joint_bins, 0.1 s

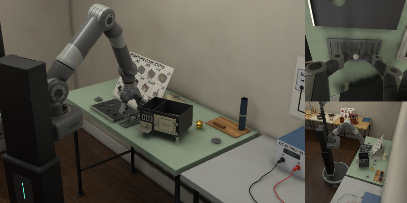R joints 18 41 14 111 -31 30 26, 582 -62 46, 8 -2 -100, 93 -35 9, 29, tips 0 -27 176, 30 125 157, 0 25 178, -30 125 157. Torso joints 788. Base. Camera -1129 -1229 1057, 78 47 -41, 52 -86 0

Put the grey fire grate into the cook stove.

128 128 128 128 128 128 128 50 128 128 128 128 128 128 128 128 128 128 128 128 128 128 128 128
